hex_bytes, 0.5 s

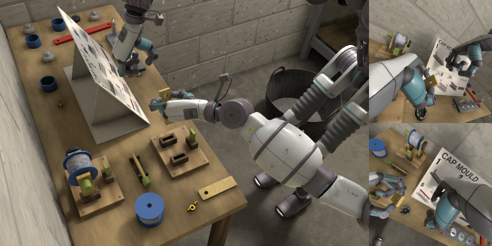R -106 736 842, 38 90 20, -80 43 -41, 15, tips 24 33 134, 26 83 135, 9 54 93. L -35 789 769, -45 42 79, 87 0 49, 17, tips 24 -32 133, 26 -84 134, 9 -55 79. Base. Camera 933, 3 76 64, 100 -3 0

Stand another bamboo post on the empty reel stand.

800800800800800800DFA8008008008008008008008008007426AE4F2792CA87F6FD2800800800800800800800800800800800800
